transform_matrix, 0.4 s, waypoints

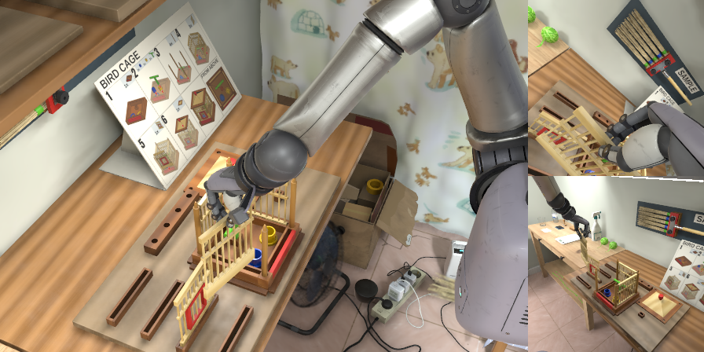R 479 -73 312, 0 0 -100, 88 -47 0, 3, tips 13 30 105, 20 46 106, 6 46 105, -8 28 55. Base. Camera 278 583 1019, 15 -73 -67, -98 -21 0
matrix: 0.468 0.883 0.000 0.479 0.883 -0.468 0.000 -0.073 0.000 0.000 -1.000 0.312; gripper: 0.003; thumb: 0.013 0.030 0.105; index: 0.020 0.046 0.106; middle: 0.006 0.046 0.105; ring: -0.008 0.028 0.055
base: 0.000 0.000 0.000

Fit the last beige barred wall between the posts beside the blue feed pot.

matrix: 0.839 0.544 -0.001 0.494 0.544 -0.839 -0.003 -0.116 -0.003 0.002 -1.000 0.322; gripper: 0.000; thumb: 0.016 0.052 0.096; index: 0.017 0.033 0.101; middle: 0.004 0.036 0.100
